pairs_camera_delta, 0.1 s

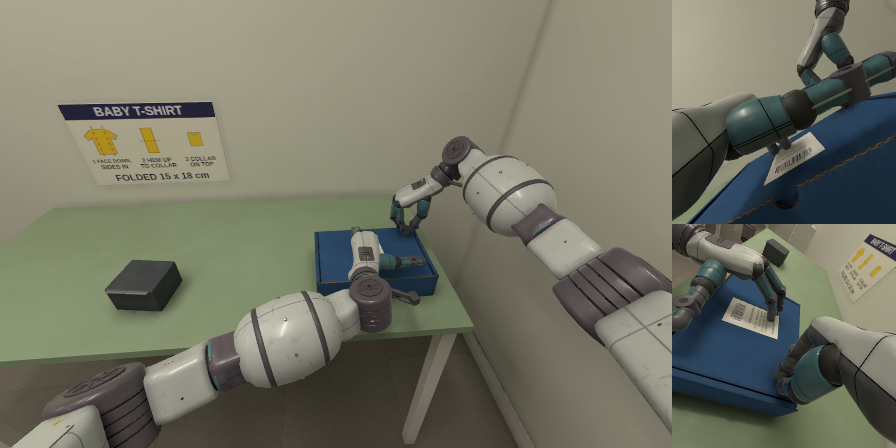R 212 15 868, 0 82 57, -99 -5 8, 0, tips 20 51 152, 30 63 154, 5 61 153. L 72 79 813, -5 17 98, 6 98 -16, 38, tips 156 -24 52, 30 -80 155, 5 -84 156. Base. Head -5 35. Camera 1382, 0 -82 -57

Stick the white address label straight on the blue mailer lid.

R: position x=+0 y=+6 z=+5 rotation rx=-0.1 ry=-0.1 rz=+0.1 thumb thumb_x=+3 thumb_y=+12 thumb_z=-5 index index_x=+0 index_y=-9 index_z=-4 middle middle_x=+0 middle_y=-2 middle_z=-1 | L: position x=+3 y=+12 z=-8 rotation rx=-0.5 ry=-0.2 rz=+0.0 grip=-3 thumb thumb_x=+0 thumb_y=+0 thumb_z=+0 index index_x=-1 index_y=+4 index_z=-1 middle middle_x=+0 middle_y=+3 middle_z=-1 | base forward=+0 left=+0 turn_left=+0.0
